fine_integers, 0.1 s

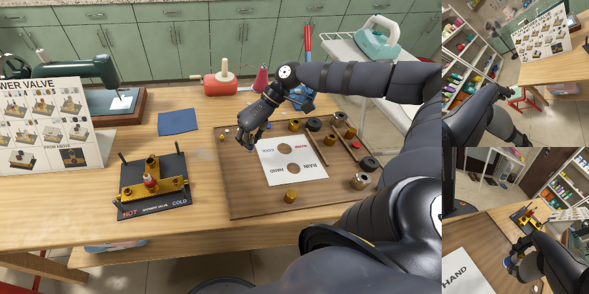R 438 -334 109, 0 -1 -100, 4 100 -1, 15, tips 15 31 124, 24 62 125, 6 61 126, -11 43 56, -22 42 51. L 291 466 314, 0 0 -100, -98 -18 0, 96, tips 15 12 123, 21 -106 124, 4 -106 125, -13 -107 122, -28 -104 102. Base. Head -30 50. Camera 117 -38 594, 56 -32 -77, -50 -87 0
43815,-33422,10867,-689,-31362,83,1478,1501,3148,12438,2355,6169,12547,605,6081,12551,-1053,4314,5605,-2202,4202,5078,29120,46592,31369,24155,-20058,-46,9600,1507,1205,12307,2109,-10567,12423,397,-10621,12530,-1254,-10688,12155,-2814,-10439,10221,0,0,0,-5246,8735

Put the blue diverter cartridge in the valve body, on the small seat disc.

46046,-28462,11461,-675,-31413,25,0,1616,4902,11889,2223,5236,12254,566,5238,12190,-1076,4344,5598,-2132,4116,5136,29108,46567,31368,24147,-20058,-47,9600,1504,1198,12309,2112,-10566,12424,395,-10619,12530,-1257,-10691,12154,-2816,-10437,10222,1,-1,-4,-5242,8735
